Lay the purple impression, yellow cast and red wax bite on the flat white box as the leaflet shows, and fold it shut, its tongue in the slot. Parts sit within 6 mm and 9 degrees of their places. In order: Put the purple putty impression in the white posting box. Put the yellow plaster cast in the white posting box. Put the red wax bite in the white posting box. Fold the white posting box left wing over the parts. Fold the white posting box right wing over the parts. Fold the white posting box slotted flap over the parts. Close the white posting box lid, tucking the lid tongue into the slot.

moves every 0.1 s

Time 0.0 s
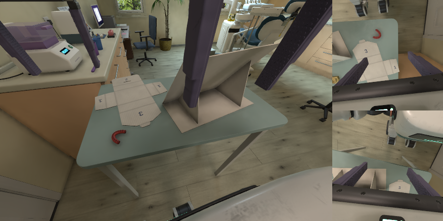C545 R525528286500600500405500469128e590496300 L436534321500600500405500469128e405500261

hold
R500498500 L500498500
R500493500e500493500 L500493500e500493500
R500487500e500486500 L500486500e499486500
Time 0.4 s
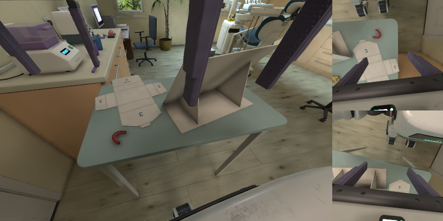C545 R525527286500600500405500469128e590496300 L436534321500600500405500469128e406501260

R500481500e500480500 L500480500e500480500
R500476500e499478500 L500476500e501478500
R500473500e498476499 L500473500e503476500
R500476500e499478499 L500476500e502478500
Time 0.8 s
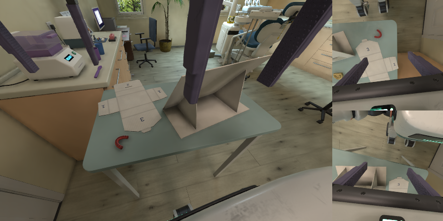C545 R525526286500600500405500469128e589496300 L436532321500600500405500469128e406500261

R500479500e500480500 L500480500e500480500
R500480500e500480500 L500481500e500480500
R500481500e500481500 L500482500e499480500
R500482500e500481500 L500481500e499481500
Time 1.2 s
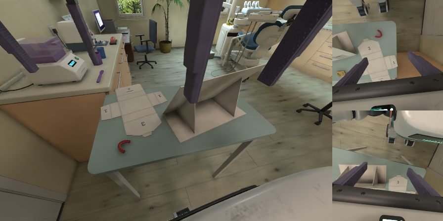C545 R525526286500600500405500469128e589496300 L436532320500600500405500469128e406500261

R500481500e500481500 L500481500e500481500
R500481500e500481500 L500481500e500481500
R500481500e500481500 L500481500e500481500
R500482500e500481500 L500482500e500481500
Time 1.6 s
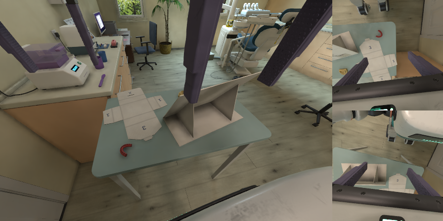C545 R525526286500600500405500469128e589496300 L436532320500600500405500469128e406500261

R500482500e500481500 L500482500e500481500
R500483500e501482500 L500483500e499482500
R500487500e502484501 L500487500e497484500
R500494500e502491501 L500494500e497491500
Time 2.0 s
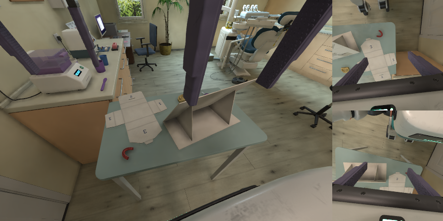C545 R525527286500600500405500469128e590496300 L436534321500600500405500469128e406500261

hold
hold
hold
hold
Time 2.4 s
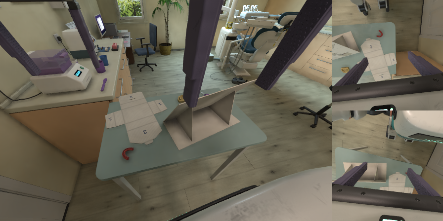C545 R525528286500600500405500469128e590496300 L436534320500600500405500469128e405500260

hold
B500500493
B499500478
R501500500 L501500501 B498500460
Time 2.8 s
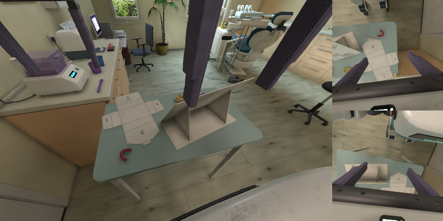C545 R525527286500600500405500469128e589496302 L436534320500600500405500469128e405500259

B498500446
L502499500 B498500438
R501500500 L501500500 B498500436
L501500500 B497500440
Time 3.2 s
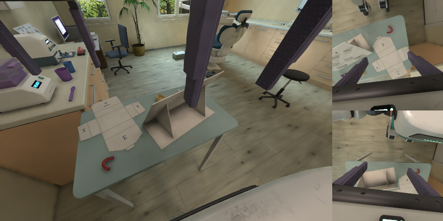C545 R525528286500600500405500469128e588496302 L436534321500600500405500469128e405500258

B498500450
B499500465
R498500500 L498500500 B500500482
B505500493
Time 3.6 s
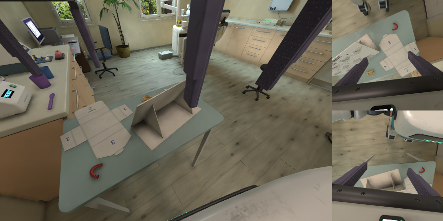C545 R525528286500600500405500469128e590496300 L436534321500600500405500469128e406500260

L498500499 B518500493
R499500502 B534500485
B547499478
R500501504 B554499475
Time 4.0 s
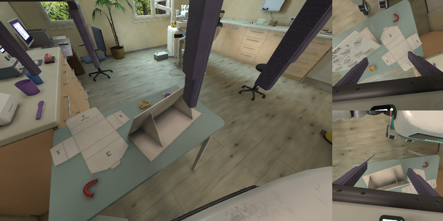C545 R525528286500600500405500469128e590496298 L436534321500600500405500469128e406500257

B554499475
B548499477
B538499482
B524500489
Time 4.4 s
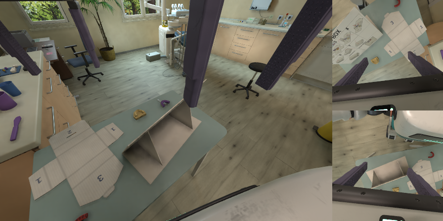C545 R525528286500600500405500469128e590496299 L436534320500600500405500469128e406500258

B509500498
R500499497 B504500512
B509500531
L498500501 B517501547
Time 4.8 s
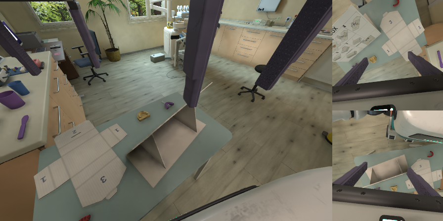C544 R525527286499600501405500469128e591496299 L436533321500600500405500469128e406500262

R497501504 B522501558
B524501561
L500499498 B523501558
R500500499 B518501547
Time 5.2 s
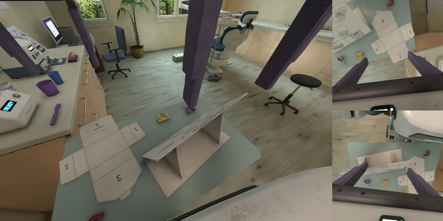C545 R525527286500600500405500469128e592496298 L436534320500600500405500469128e407500261

R500500500 B512500532
B505500514
L503499499
R502500499
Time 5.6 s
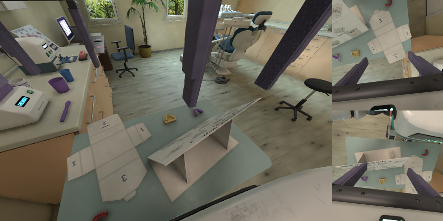C545 R525527286500600500405500469128e589496301 L436534320500600500405500469128e405500260

hold
hold
R500500500
L500500500
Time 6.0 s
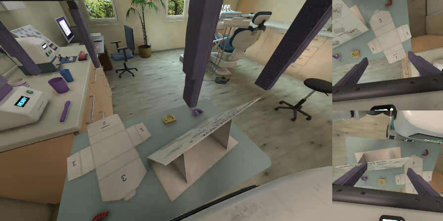C545 R525528286500600500405500469128e590496300 L436534320500600500405500469128e405500260

hold
hold
R503504506500509499470e509497493 L499509491498487500460e492495491
R507507513500520499500e517493484 L498518480496473499460e485488480
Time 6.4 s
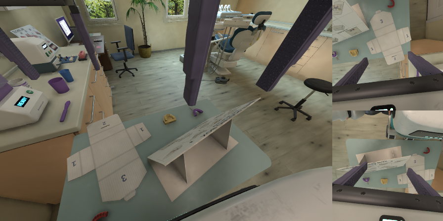C545 R526529288501600500402501478128e591495299 L436537318500600498410499456128e404499259

R510510518500529499500e519495484 L497526471495461499460e480487473
R512512522500534499500e517502490 L497531465493453499500e476495473
R513513525500536499500e514506494 L497534463492449498460e473503474
R513514525500537498500e512507496 L498535464492448498460e473507473
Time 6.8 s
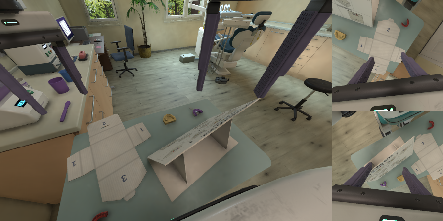C545 R531534298502600498404502529098e599495294 L435550303506599491460494409076e394496247

R513514524500537498500e510506497 L498534464492448498460e474508471
R513513524500537498500e509506498 L498533464492449498471e473511470
R513513524500537498500e508506498 L498533464492449498500e473514468
R513514525500537498500e507506498 L498534465492449499500
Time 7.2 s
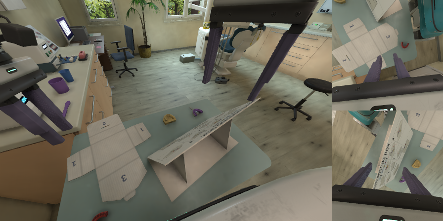C545 R537540308503600496435506576098e603498294 L434565287517598488535483408036e383501234

R513513524501536498500e506505498 L497534465490449500500
R513513524501536497500e505504499 L497533465487449501500
R513513524501537497500 L497533464485450503500
R513514525501537496500 L497534464483452504500e486521479
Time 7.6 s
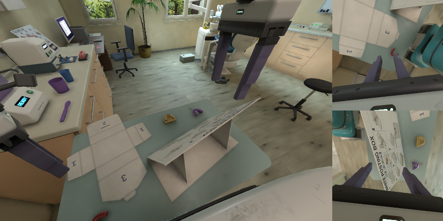C545 R543546319505600494486507599098e605500293 L433580272524596485588472461036e375506221

R513514525502537496500 L498534464481452504500e484532481
R512514524502536496500 L497534464481451503500e485535475
R513513524501536496500 L497533464481452504500e487537471
R513513524501537496500 L498533464481452504500e490541466
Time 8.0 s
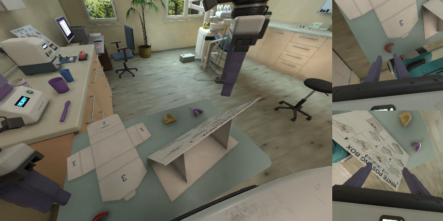C545 R549552330506599492541505591098e605502294 L432595256533592479590476537036e369521210

R513514524502537496500 L498533465481452504500e494539459
R512513523502535496500 L497532466481453504500e499535456
R511511520501530497500 L498528471484460503500
R508509516501523498500 L499521478488469503500
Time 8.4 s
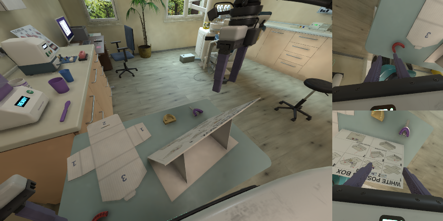C545 R554557339507599489579501561098e604502296 L431608243543588481548496587036e369537191

R505505509501513498500 L499511488493483502500
R502501502501504499500
R500500500
L500500501
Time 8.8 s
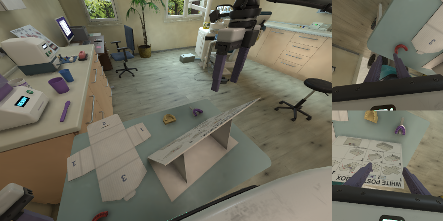C545 R554558340507599490584500555098e603503296 L431610240543588481540500592036e370539186

R499502501
R498513507
R498526515501500501500
R497539522502500502500
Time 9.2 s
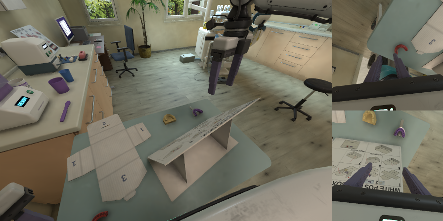C545 R553566345506599491583500555098e603505298 L431610241543588481540500592036e369539186

R497548527503500502500e495513511
R497552529503500502500
R496552529504500502500e493524516
R496552529504500502500e493527516
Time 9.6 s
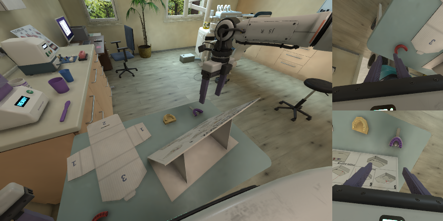C545 R552588357504600494584500555098e600512304 L431610241543588481540500592036e369539186

R496552530504500502500
R495551530504500502500
R496550529503500502500
R497543525503500502500
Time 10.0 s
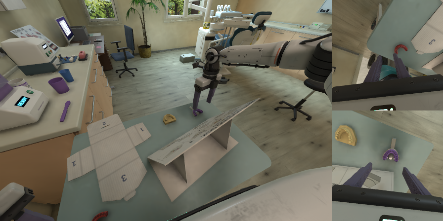C545 R550610369501600497583500555098e593523311 L431610241543588481540500592036e369539186

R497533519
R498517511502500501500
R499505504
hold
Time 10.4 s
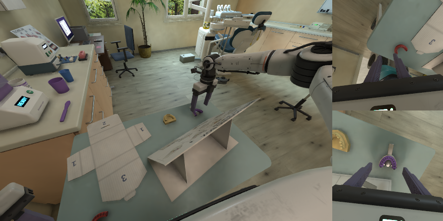C545 R550617373500600499584500555098e589528314 L431610241543588481540500592036e369539186

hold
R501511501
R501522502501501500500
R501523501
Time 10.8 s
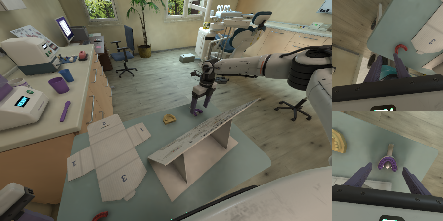C545 R550623374500600500584500554098e589530314 L431610241543588481540500592036e369539186

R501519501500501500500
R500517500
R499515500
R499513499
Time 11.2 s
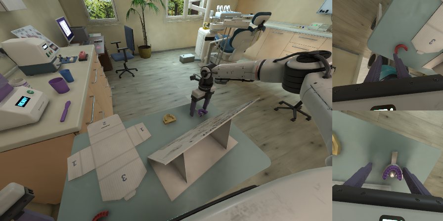C544 R550627375502600501585498553098e588533316 L431610241543588482540499592036e370539187

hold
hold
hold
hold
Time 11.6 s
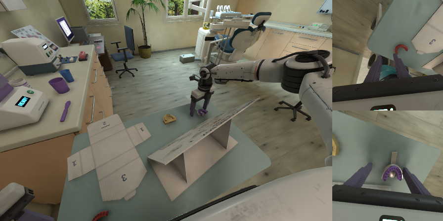C544 R551627375503600502585496553098e587533316 L431610241543588481540500592036e370539187

R498501498
R499492497
R503485498499498503500e509492496
R508482498500496502500e510489495
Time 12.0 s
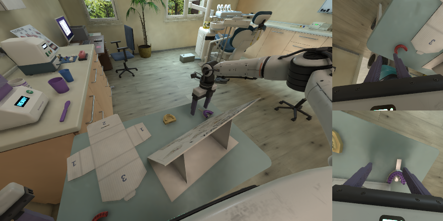C545 R551623374501600501583499555098e589531314 L431610241543588481540500592036e369539186

R516488497500493501500
R522496496499491501500
R516499498
R505499499
